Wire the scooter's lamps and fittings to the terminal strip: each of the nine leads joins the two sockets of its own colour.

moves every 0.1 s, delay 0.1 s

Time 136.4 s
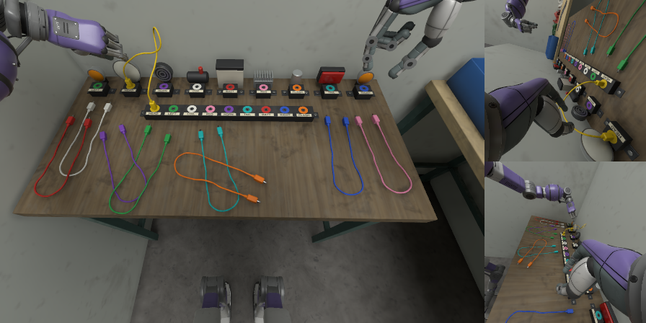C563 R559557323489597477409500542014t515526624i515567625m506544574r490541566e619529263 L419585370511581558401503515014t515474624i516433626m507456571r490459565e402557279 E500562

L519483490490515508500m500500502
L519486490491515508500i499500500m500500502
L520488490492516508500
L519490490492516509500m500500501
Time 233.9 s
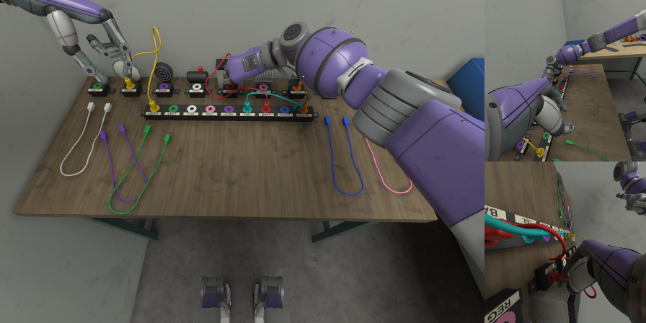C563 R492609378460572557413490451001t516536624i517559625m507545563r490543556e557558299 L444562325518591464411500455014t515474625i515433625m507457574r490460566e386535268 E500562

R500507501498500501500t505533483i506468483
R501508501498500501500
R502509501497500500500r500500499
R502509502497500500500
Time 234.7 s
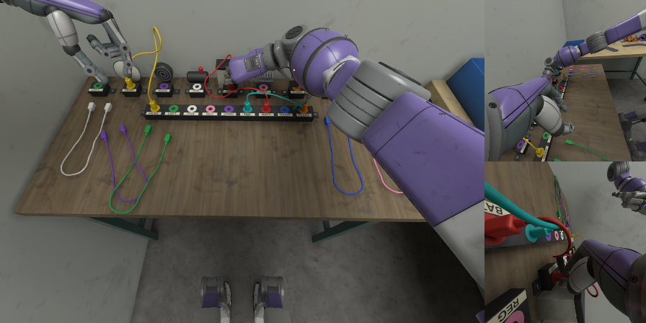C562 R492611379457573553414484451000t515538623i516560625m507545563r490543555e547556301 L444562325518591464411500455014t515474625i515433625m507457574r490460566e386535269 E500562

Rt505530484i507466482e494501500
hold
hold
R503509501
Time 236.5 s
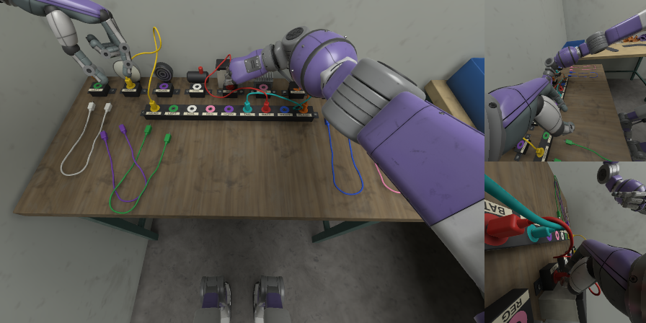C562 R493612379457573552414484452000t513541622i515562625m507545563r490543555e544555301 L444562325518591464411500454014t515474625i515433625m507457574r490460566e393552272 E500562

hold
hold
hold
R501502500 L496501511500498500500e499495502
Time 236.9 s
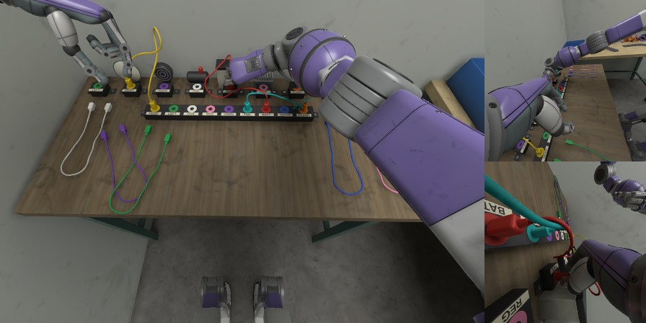C562 R493612379457573552414484452000t513541622i515562625m507545563r490543555e544555301 L444562326518591464411500454014t515474625i515433625m507457574r490460566e396556274 E500562

R499497499t506528486 L491501519501495500500e497490503
R499497499t504520491i505472488m500500502r500499502 L489501521502489499500e494492498
R500496499t502504499i502488496m500500504r500499505 L488501518502484499500
R502485498500500500500t500489502i499504500m500498508r500496507 L487502516502481499500
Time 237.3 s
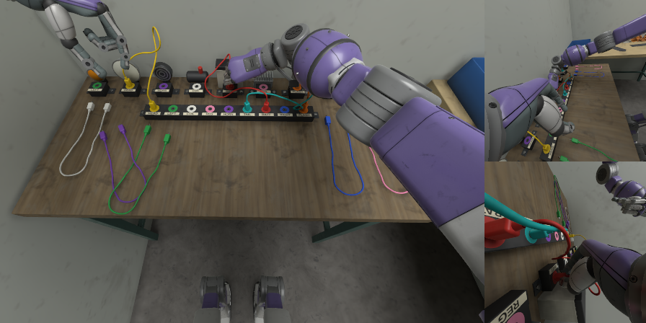C563 R492611378458574552413485452000t514539622i516561625m507545563r490543556e551557300 L441562331522592466415501447014t515474625i515433625m507457574r490460566e395553273 E500562

R505471497t500487502i499507500m500499509r500497507e530491500 L488502515502481499500
R512458495501501499500t500488501i499508500r500499506e543484500 L489502514502481499500
R518454492501502498500t500495500i499504500m500500502e547480497 L489503513502481500500
R525453490503504495500m500500501 L488504512502480500500
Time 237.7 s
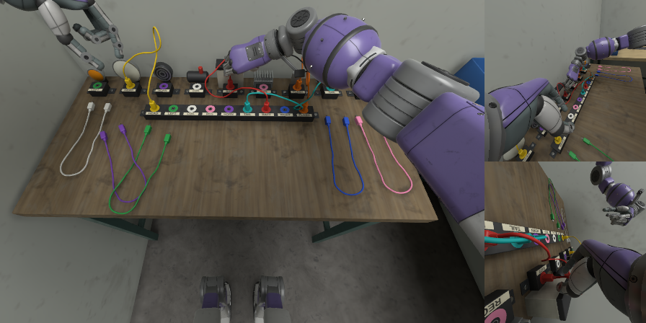C563 R495600377459574553413486453014t515527625i515567625m507543573r490539564e563554300 L436563338531592476433504426014t515474625i515433625m507457574r490460566e392553269 E500562

R531460487504506491500 L488504511502481499500
R537467483504508489500t500501500 L488504511502481499500
R541476478503508489500 L489505510501481499500
R542486473501508489500e543473478 L490505509501481499500
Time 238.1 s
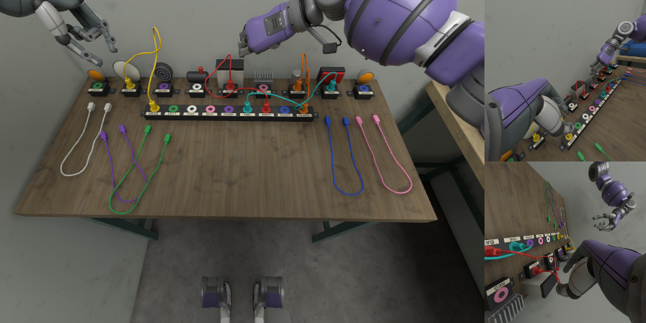C563 R509582372474575561408499461015t515526624i515568625m507543574r490540566e585543295 L431565344537592488457506410014t515474625i515433625m507457574r490460566e388554263 E500562

R543492470499508489500 L489505508501481499500
R542497468496508490500 L489505507501482499500
R542500466493507491500 L488506507500481499500
R540503464491506493500 L489507506500481499500
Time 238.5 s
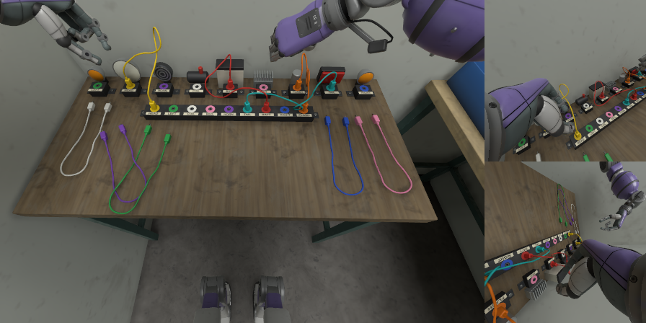C563 R528578360494578562405514473014t515526624i515568625m507543574r490540566e602533285 L427567348540592500484508402014t515474625i515433625m507457574r490460566e386554258 E500562

R540505463489505495500 L489507506501481499500
R538506463487504497500e522494472 L490507505501481498500
R537506462485503499500e521494470 L489507505500481498500
R536505462483502501500 L489508504500481498500
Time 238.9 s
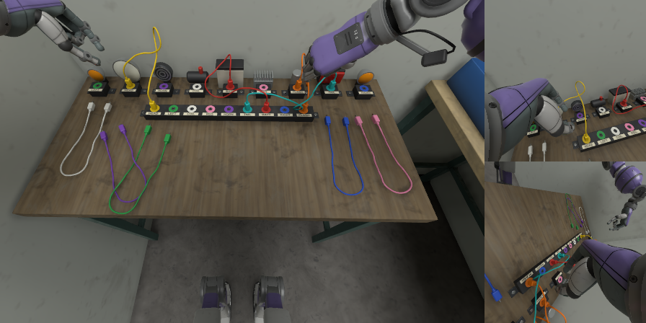C563 R546580344505586550404518478014t515526624i515568625m507543574r490540566e614530272 L422569351541591513512508401014t515474625i515433625m507457574r490460566e384553253 E500562

R535504463482501502500 L490508503501481498500
R534504465480500503500 L490510502501481497500
R531502469481499504500 L490509502501482497500
R525499477484498504500 L490510502501481497500
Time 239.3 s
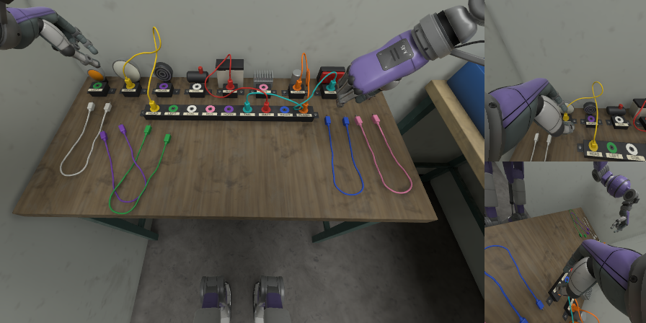C563 R561582327504596527403510477014t515526624i515568625m507543574r490540566e620530261 L417573353539589525540508409014t515474625i515433625m507457574r490460566e383555251 E500562

R518497485487498504500 L490511502501481497500
R509498493 L490511501501481497500
R503500498497499501500 L490512500501481497500
L490513499502482497500
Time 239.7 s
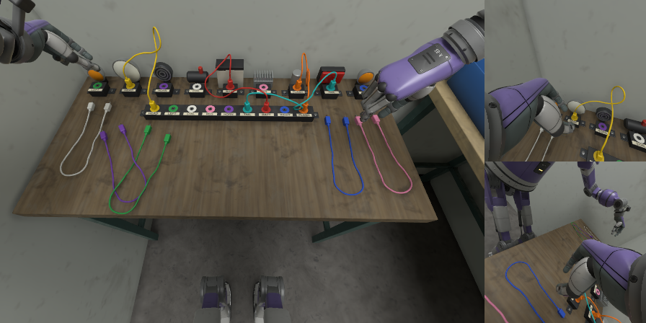C563 R569582319498599510404501474014t515526624i515568625m507543574r490540566e622530257 L413577354534587536564507423014t515474625i515433625m507457574r490460566e385559250 E500562

R499500500 L490513499502481497500
L491514499502481497500e507512501
L491515499503481497500
L491516498503482497500
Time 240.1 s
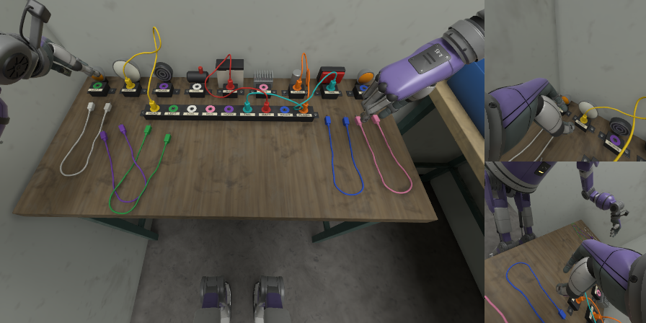C563 R569582318498600509404501473014t515526624i515568625m507543574r490540566e622530258 L408583354527584547583505444014t515474625i515433625m507457574r490460566e388564250 E500562

L491518497503482496500
L491519497504482497500
L492521497504481497500
L493523497504482497500
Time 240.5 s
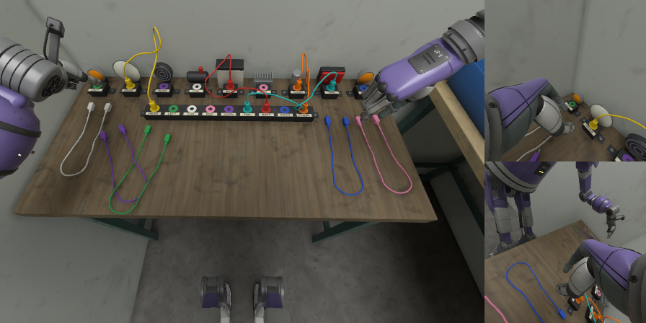C563 R569582319498600509404501473014t515526624i515568625m507543574r490540566e621530258 L404590353517580558595503469014t515474625i515433625m507457574r490460566e392572250 E500562

L493527497504482498500
L492532497504484498500e515517500
L493538498504487498500e514515498
L495538499502492499500e512513497
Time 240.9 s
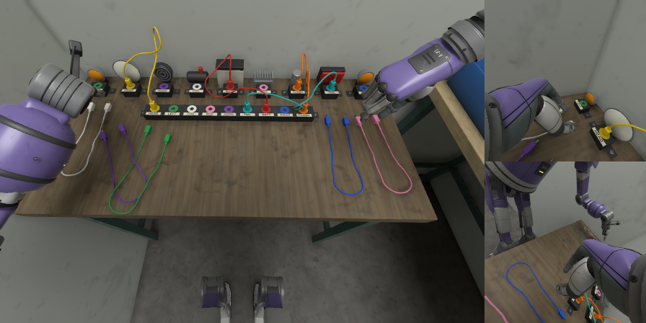C563 R569582319498600509404501473014t515526624i515568625m507543574r490540566e621530258 L400601352504576565600500494014t515474625i515433625m507457574r490460566e399580250 E500562

L498531501
L499519501
hold
hold
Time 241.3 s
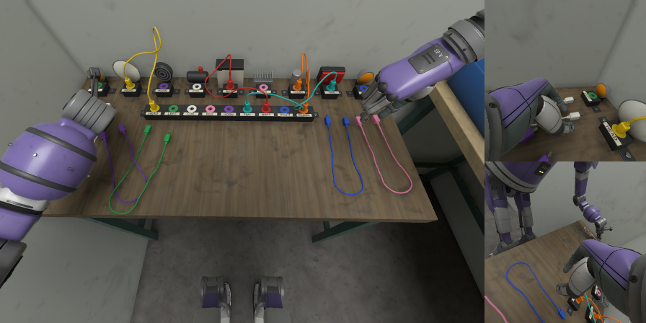C563 R569582318498600509404501473014t515526624i515568625m507543574r490540566e621530258 L398614352500575567600499501014t515474625i515433625m507457574r490460566e403584249 E500562

hold
hold
L497503505
L493507509
L492510511
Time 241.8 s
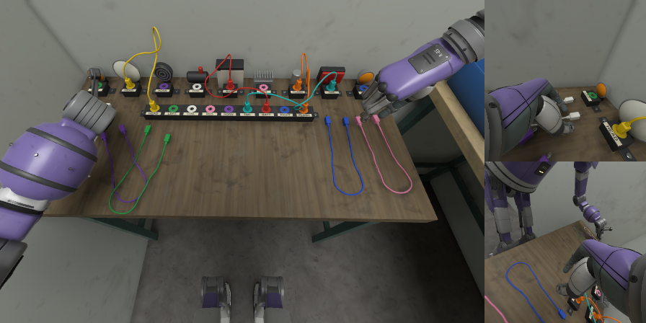C563 R569582319498600509404501473014t515526624i515568625m507543574r490540566e621530258 L398614353500574567600499501014t515474625i515433625m507457574r490460566e403584249 E500562

L493511510t500497500i500501501
L496510508t500497499i500501500
L498509504t501490497i501508498m500500498r500499498
L499505501t500498500i500502500m499500500r500499500
